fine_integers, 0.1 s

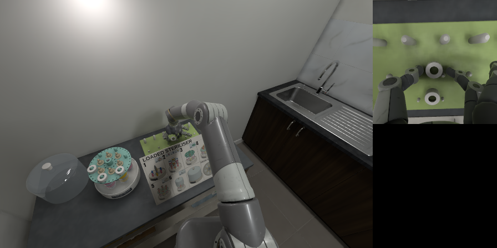R 751 237 41, 16 6 -98, 37 -93 0, 55, tips 0 -40 176, 30 124 157, 0 38 178, -30 125 157. Base. Camera 22 155 905, 71 -1 -70, -2 -100 0
75119,23670,4080,-30450,-5788,-2663,5469,0,-4011,17598,3034,12431,15686,0,3787,17820,-3034,12490,15671,0,0,0

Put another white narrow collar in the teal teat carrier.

75130,23681,3762,-30447,-5779,-2686,5534,0,-4055,17601,3034,12372,15756,0,3818,17820,-3034,12497,15663,19,1,5
